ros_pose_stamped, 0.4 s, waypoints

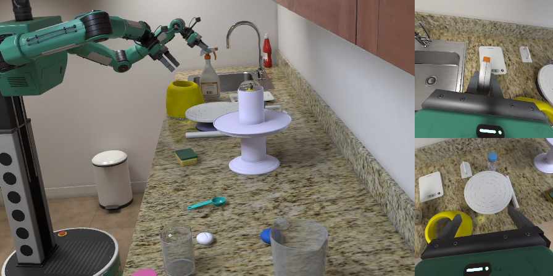R 658 116 275, 64 -1 -77, 2 -100 3, 110. L 752 560 262, 74 -1 -67, -1 -100 0, 24. Base. Camera 1127 -1950 687, -16 93 -34, 99 14 -8
right_pose: {position: {x: 0.6577, y: 0.1155, z: 0.2753}, orientation: {x: 0.940, y: 0.016, z: 0.341, w: 0.012}}
right_gripper: {position: 0.1100}
left_pose: {position: {x: 0.7518, y: 0.5602, z: 0.2617}, orientation: {x: 0.913, y: -0.004, z: 0.407, w: 0.003}}
left_gripper: {position: 0.0239}
base: {forward: 0.0000, left: 0.0000, turn_left: 0.000}

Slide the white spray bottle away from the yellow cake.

right_pose: {position: {x: 0.6569, y: 0.1151, z: 0.2757}, orientation: {x: 0.940, y: 0.016, z: 0.341, w: 0.012}}
left_pose: {position: {x: 0.7726, y: 0.5694, z: 0.2544}, orientation: {x: 0.913, y: -0.003, z: 0.407, w: 0.004}}
left_gripper: {position: 0.0178}
base: {forward: 0.0000, left: 0.0001, turn_left: -0.001}
